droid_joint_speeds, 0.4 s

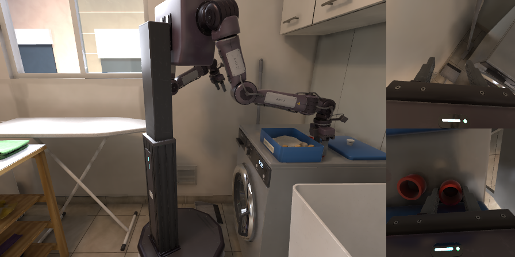R joints 14 8 27 67 -4 -77 5, 495 -451 25, 9 -5 -99, -50 -87 0, 44. L joints -7 -1 11 122 -10 -82 0, 495 286 232, 52 8 -85, 2 -100 -8, 60. Torso joints 929. Base. Camera -451 -899 407, 49 82 -30, 86 -51 0

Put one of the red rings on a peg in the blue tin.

[-0.01, 0.00, 0.00, 0.02, 0.00, -0.01, 0.00, 0.67, 0.00, 0.00, 0.00, 0.00, 0.00, 0.00, 0.00, 0.45, 0.000, 0.000, 0.000, 0.000]
